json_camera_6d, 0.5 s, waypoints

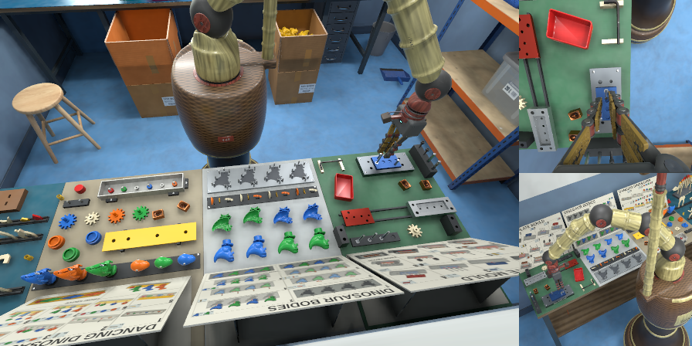R 454 -78 914, -3 56 82, -13 -82 56, 14. Base. Camera 800, 2 -56 -83
{"arm": {"position": [0.454, -0.078, 0.914], "rotation": [-0.991, 0.090, -0.103, -0.132, -0.820, 0.556], "gripper": 0.014}, "base": [0.000, 0.000, 0.000]}

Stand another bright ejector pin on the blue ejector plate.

{"arm": {"position": [0.435, 0.002, 0.835], "rotation": [-0.999, -0.032, -0.020, 0.015, -0.828, 0.561], "gripper": 0.014}, "base": [0.000, 0.000, 0.000]}
